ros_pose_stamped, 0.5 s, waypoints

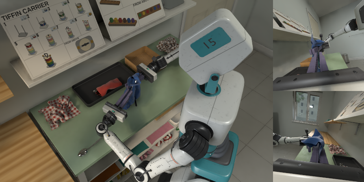R 489 -50 974, 40 91 -9, 92 -40 0, 3. L 468 -25 953, -11 -98 18, -99 10 -8, 9. Base. Camera 51 764 1942, 29 -61 -74, -90 -43 0
right_pose: {position: {x: 0.4885, y: -0.0501, z: 0.9740}, orientation: {x: -0.619, y: -0.405, z: -0.563, w: 0.369}}
right_gripper: {position: 0.0030}
left_pose: {position: {x: 0.4683, y: -0.0246, z: 0.9525}, orientation: {x: 0.406, y: -0.495, z: 0.535, w: 0.552}}
left_gripper: {position: 0.0093}
base: {forward: 0.0000, left: 0.0000, turn_left: 0.000}

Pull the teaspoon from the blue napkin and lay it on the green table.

right_pose: {position: {x: 0.4894, y: -0.0433, z: 0.9689}, orientation: {x: -0.622, y: -0.409, z: -0.559, w: 0.366}}
right_gripper: {position: 0.0033}
left_pose: {position: {x: 0.4612, y: -0.0368, z: 0.9634}, orientation: {x: 0.396, y: -0.499, z: 0.530, w: 0.559}}
left_gripper: {position: 0.0095}
